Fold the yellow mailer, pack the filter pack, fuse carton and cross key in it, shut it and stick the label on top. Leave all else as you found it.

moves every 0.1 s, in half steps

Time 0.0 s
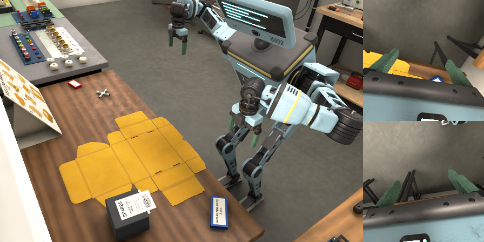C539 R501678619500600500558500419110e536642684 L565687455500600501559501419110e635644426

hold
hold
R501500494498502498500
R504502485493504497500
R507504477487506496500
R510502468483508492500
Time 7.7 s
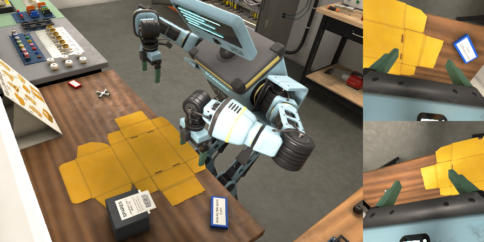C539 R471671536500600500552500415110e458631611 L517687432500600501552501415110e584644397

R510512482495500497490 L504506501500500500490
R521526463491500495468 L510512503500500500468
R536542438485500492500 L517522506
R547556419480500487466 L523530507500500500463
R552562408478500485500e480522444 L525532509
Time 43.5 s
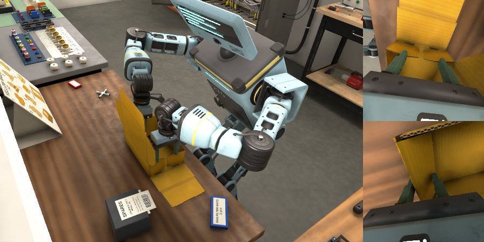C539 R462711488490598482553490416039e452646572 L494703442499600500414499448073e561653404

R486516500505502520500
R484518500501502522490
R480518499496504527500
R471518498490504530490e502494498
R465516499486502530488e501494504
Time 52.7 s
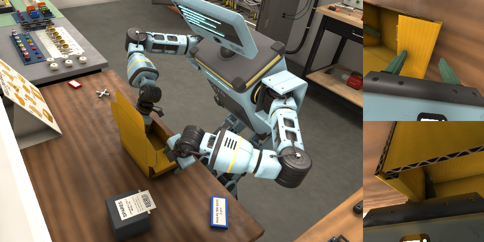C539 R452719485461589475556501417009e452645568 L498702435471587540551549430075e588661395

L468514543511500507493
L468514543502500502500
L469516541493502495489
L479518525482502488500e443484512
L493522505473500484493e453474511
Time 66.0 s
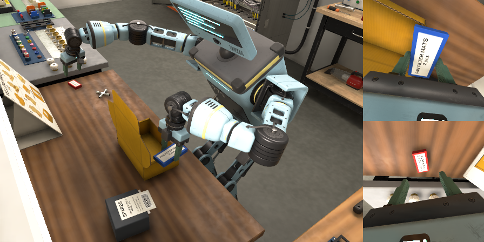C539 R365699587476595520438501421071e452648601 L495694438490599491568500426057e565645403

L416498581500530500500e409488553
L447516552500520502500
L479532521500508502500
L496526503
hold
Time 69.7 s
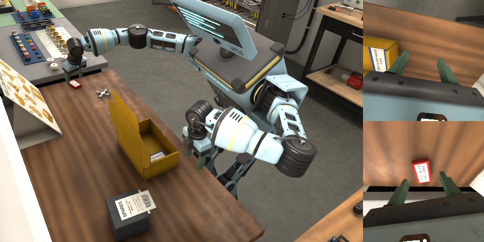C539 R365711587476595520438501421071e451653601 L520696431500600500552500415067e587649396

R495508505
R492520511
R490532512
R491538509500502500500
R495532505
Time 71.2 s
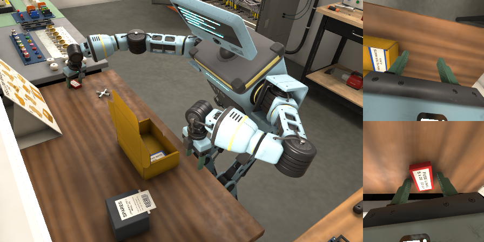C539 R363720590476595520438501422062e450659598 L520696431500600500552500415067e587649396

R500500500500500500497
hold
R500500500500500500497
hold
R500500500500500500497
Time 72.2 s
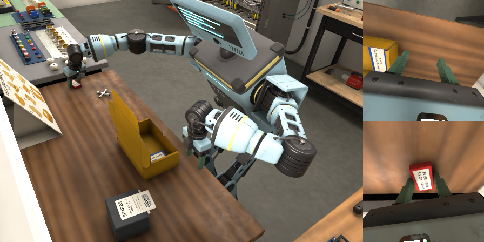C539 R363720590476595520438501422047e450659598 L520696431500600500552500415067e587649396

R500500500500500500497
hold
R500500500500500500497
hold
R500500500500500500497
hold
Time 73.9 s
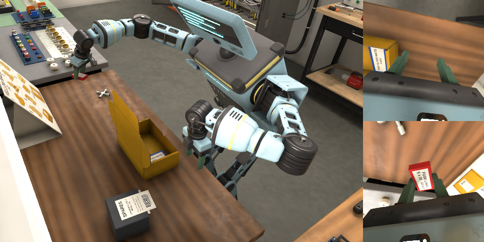C539 R379697571470595512464501407040e455644612 L520696431500600500552500415067e588647396

R588498407500474498500
R588494407500472498500
R584494407500472498500
R586496407500472498500e497484482
R586496405500472500500e494484471
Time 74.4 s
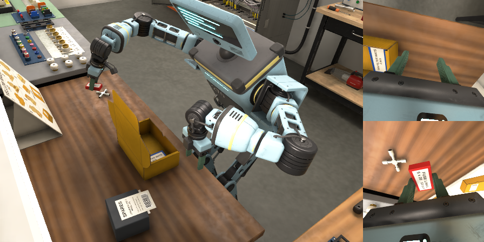C539 R402696545469595504490501401040e456641612 L520696431500600500552500415067e588647396

R586494405500474500500e493484465
R586496407500474498500e492486461
R586496407498472498500e494482454
R586496407500472498500
R586494407500472500500
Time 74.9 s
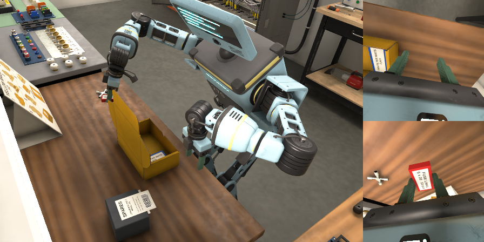C539 R425694520469595496515501401040e454637599 L520697431500600500552500415067e587647396

R586494407500472500500
R588496407500472498500e500482425
R586496407500474498500e503484421
R586494407498474500500e507488418
R586496407498472500500e512488415
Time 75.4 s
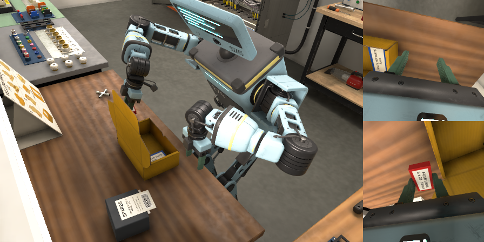C539 R449693494471595488540501408040e454633579 L520697431500600500552500415067e587647396

R586496407500472500500
R581498414500474500500
R556514440500482498500
R525532474498492498500
R505530495
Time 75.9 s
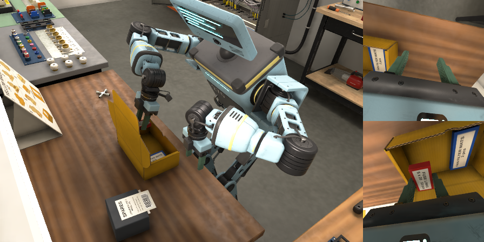C539 R464697478473595484554501416040e457634560 L520697431500600500552500415067e587647396

hold
hold
hold
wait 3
R498500500
hold
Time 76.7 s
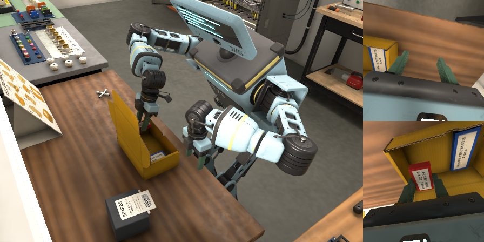C539 R463697478473595483554500416040e457635561 L520697431500600500552500415067e588647396

hold
hold
R498516498
R495536497e499512492
R493560495e498520488
R493576495e496536484
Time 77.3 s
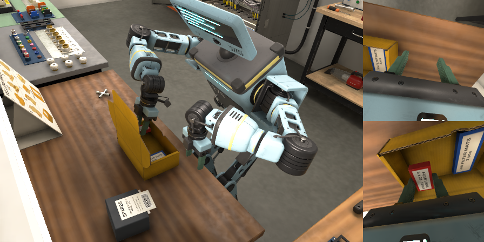C539 R462705477473595483554500416040e457638559 L520697431500600500552500415067e588647396

R493574497502498502500
R493558497
R495538497500500500500
R498522498498500500510
R500510500
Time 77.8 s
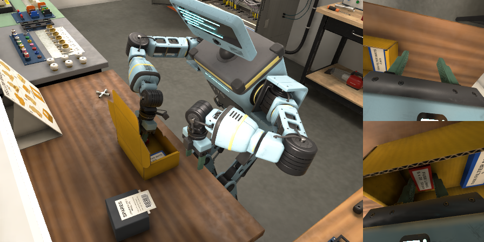C539 R461719477473595484555501416044e456646557 L520696431500600500552500415067e587647396

R500504500500500500500
hold
hold
hold
R502476502
R505450503
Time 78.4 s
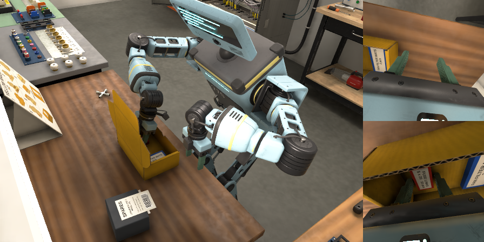C539 R461718477473595484555501417050e456645557 L520697431500600500552500415067e587647396

R507418505e506452513
R505400509e509442519 Le498506498
R493408525e503450536
R477434550502502498500
R456466573503502495500
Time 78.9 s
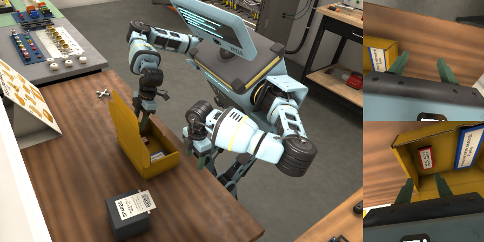C539 R460695483473595484554501416050e456634566 L520697431500600500552500415067e587648396

R441494593503504495505
R433506600503504495500e486508603
R434506602503504495500e493512604
R434504602503504495500e498518603
R434506602503502493504e506518596
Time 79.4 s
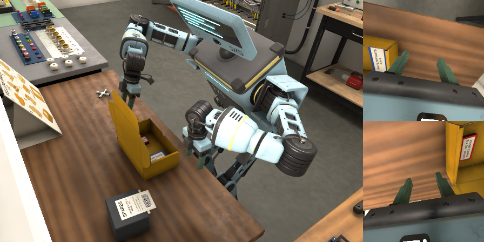C539 R443695510477597487552501414055e453637593 L520697431500600500552500415067e587648396

R434506602505502493500e511518591
R433506600505504495500e514522585
R433506600503504495500e519518578
R434506602503504495505
R434504602503504495500
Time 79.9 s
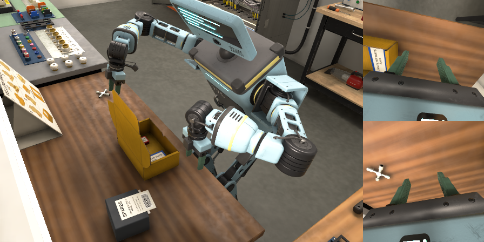C539 R425697538483598491549500413064e457642616 L520697431500600500552500415067e587648396

R433504600503504495500
R434506602503504495500e521516548
R437510598503504495500e520510540
R447528580
R462550558504502497503
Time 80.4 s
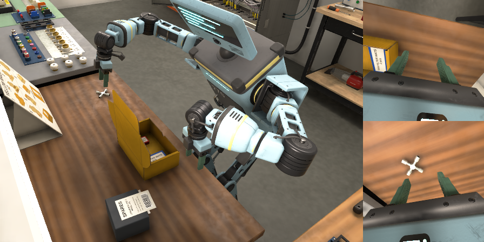C539 R408701564487599493547500412064e462647629 L520696431500600500552500415067e587648396

R480558529
R493550509
R500528500
hold
hold
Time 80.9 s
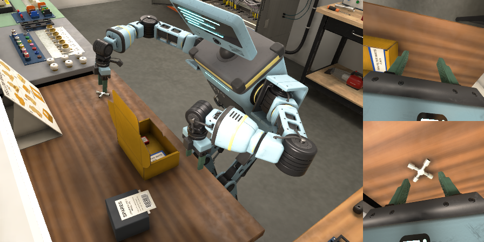C539 R406711568488599495546501411067e462651629 L520696431500600500552500415067e587648396

hold
hold
R498512502
R497524505498500500500
R497536507
R497540507
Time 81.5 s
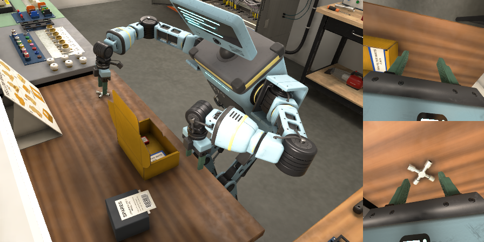C539 R405715569487599494546501411067e462652630 L520696431500600500552500415067e587648396

R499534504
R498524500
R500512500
hold
hold
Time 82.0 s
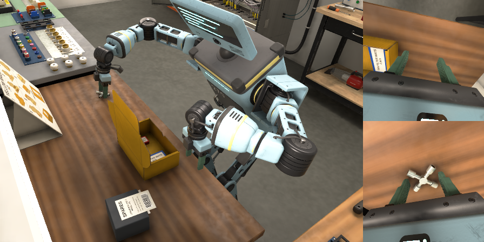C539 R405721569487599494546501411067e462654630 L520696431500600500552500415067e587648396

R500500500500500500497
hold
R500500500500500500497
R500500500500500500497
R500500500500500500497
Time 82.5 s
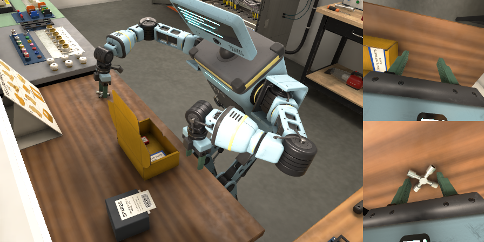C539 R405721569487599494546501411060e462654630 L520697431500600500552500415067e587648396

R500500500500500500497
R500500500500500500497
R500500500500500500497
R500500500500500500497
R500500500500500500497
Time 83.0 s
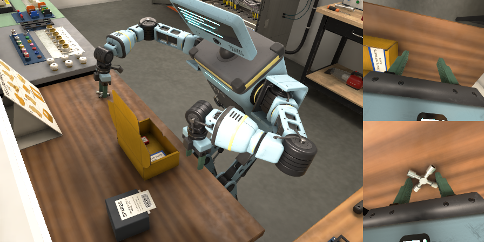C539 R405721569487599494546501411052e462654630 L520697431500600500552500415067e587648396

R500500500500500500497
R500500500500500500497
R500500500500500500497
R500500500500500500497
R500500500500500500497
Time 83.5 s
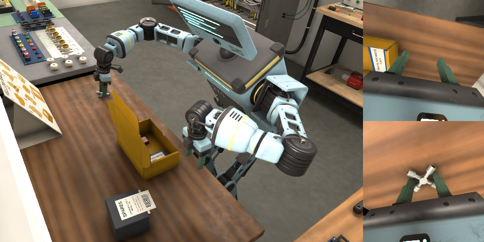C539 R405721569487599494546501411045e462654630 L520697431500600500552500415067e587648396

R500500500500500500497
R500500500500500500497
R500500500500500500497
R500500500500500500497
R500500500500500500497
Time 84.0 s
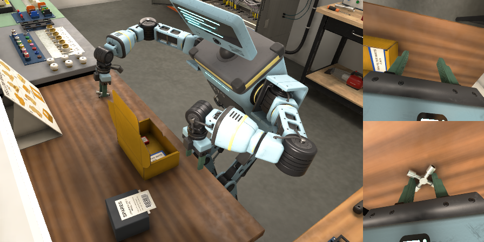C539 R405721569487599494546501411037e462654630 L520697431500600500552500415067e587648396

R500500500500500500497
R500500500500500500497
R500500500500500500497
R500500500500500500497
hold
R500500500500500500497
R500500500500500500497
R500500500500500500497
R500500500500500500497
R500500500500500500497
R500500500500500500497
hold
R500500500500500500497
R500496500
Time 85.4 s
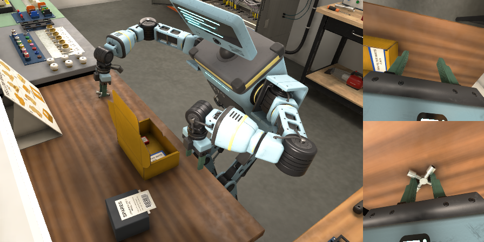C539 R405721569487599494546501411032e462654630 L520697431500600500552500415067e587648396

R500474500
R500448498e504480501
R503418495e507470503
R512398488500498500500e504468499
R537416464500496500500e501474496
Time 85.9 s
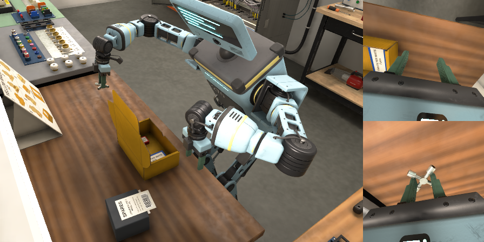C539 R406704568487599494547500412032e463649630 L520697431500600500552500415067e587648396

R564448436e496478488
R580474420502498500500e488482475
R587482413502496500500e485478468
R590484410
R592484410500498500500
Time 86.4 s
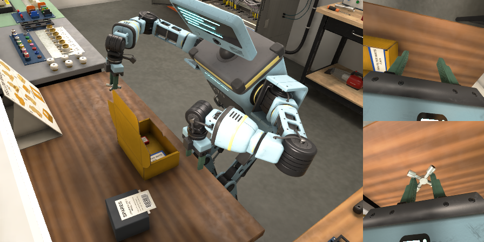C539 R427695547487599494549501413032e460643623 L520697431500600500552500415067e587648396

R590484408500498500500
R586486409e480468428
R579490404498496498500e482466416
R570492395e484468401
R557496387500496498500
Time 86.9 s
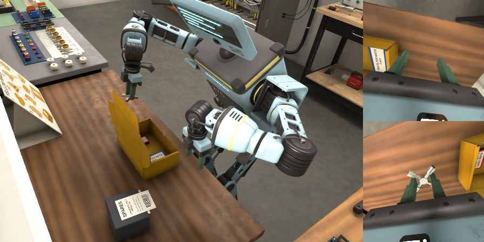C539 R448692524487599493551501414032e455635601 L520697431500600500552500415067e587648396

R546500380500496500497
R539504377
R537504378498498500500e511492379
R539502377e523492376
R539502377500498500500e531500376
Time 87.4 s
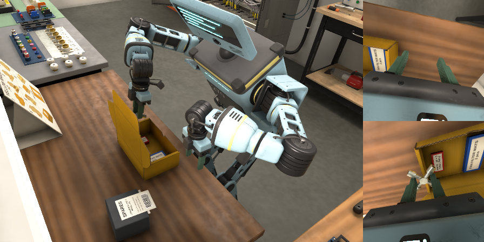C539 R460692487487599493553501415032e456632567 L520696431500600500552500415067e587648396

R537504378500496498500e538510382
R534508386e543514391
R522522426498498500500
R508536469
R497526494
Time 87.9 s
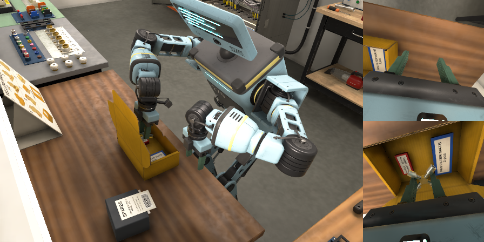C539 R468697464487599493555501416032e464637544 L520697431500600500552500415067e587648396

hold
hold
hold
R496516501
R494536499
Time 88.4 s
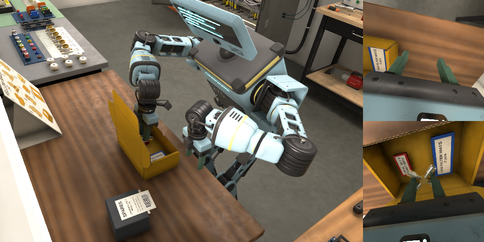C539 R467699464487599492555501416032e464638544 L520696431500600500552500415067e587648396

R491562495
R491576493
R493572495e498536488
R493556497e501524490
R495536497
